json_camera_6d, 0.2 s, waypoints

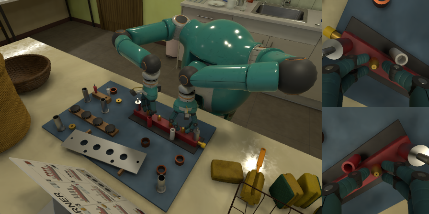R -53 18 893, -8 75 65, -41 -62 67, 19, tips 0 -18 145, 12 18 146, -12 18 146. L 89 86 820, -3 81 59, -100 -8 6, 20, tips 0 19 145, 12 -18 146, -12 -18 146. Base. Camera 683, 2 -74 -67
{"right": {"position": [-0.053, 0.018, 0.893], "rotation": [-0.910, 0.213, -0.355, -0.406, -0.621, 0.670], "gripper": 0.019, "thumb": [0.000, -0.018, 0.145], "index": [0.012, 0.018, 0.146], "middle": [-0.012, 0.018, 0.146]}, "left": {"position": [0.089, 0.086, 0.820], "rotation": [-0.093, 0.582, -0.808, -0.995, -0.078, 0.059], "gripper": 0.020, "thumb": [0.000, 0.019, 0.145], "index": [0.012, -0.018, 0.146], "middle": [-0.012, -0.018, 0.146]}, "base": [0.000, 0.000, 0.000]}

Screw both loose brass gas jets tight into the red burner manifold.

{"right": {"position": [-0.053, 0.018, 0.893], "rotation": [-0.911, 0.212, -0.353, -0.404, -0.622, 0.670], "gripper": 0.019, "thumb": [0.000, -0.018, 0.145], "index": [0.012, 0.018, 0.146], "middle": [-0.012, 0.018, 0.146]}, "left": {"position": [0.089, 0.089, 0.823], "rotation": [-0.039, 0.586, -0.809, -0.999, -0.043, 0.017], "gripper": 0.020, "thumb": [0.000, 0.019, 0.145], "index": [0.012, -0.018, 0.146], "middle": [-0.012, -0.018, 0.146]}, "base": [0.000, 0.000, 0.000]}
